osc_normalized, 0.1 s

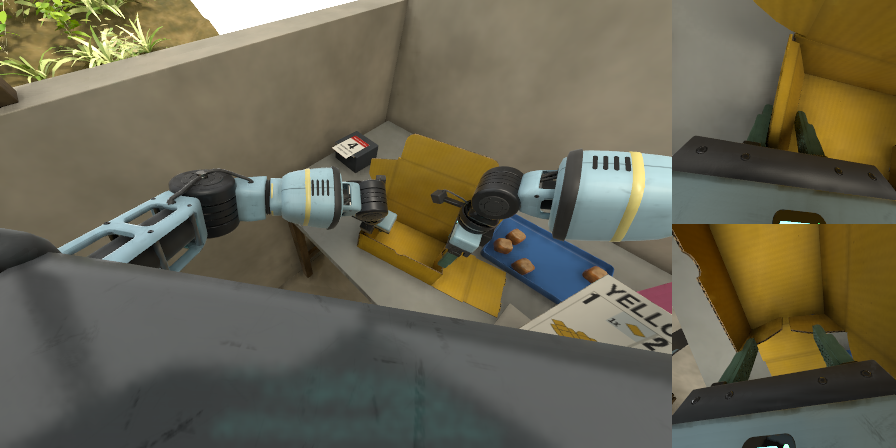R 438 -225 88, 0 -1 -100, 92 -38 0, 77. L 523 -42 29, 36 -15 -92, -38 -92 1, 32. Base. Camera 132 13 588, 56 9 -83, 16 -99 0

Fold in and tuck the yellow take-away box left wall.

[0.000, 0.000, 0.000, 0.000, 0.000, 0.000, -0.41, 0.009, 0.021, 0.000, 0.000, 0.000, 0.000, 0.60, 0.000, 0.000, 0.000]
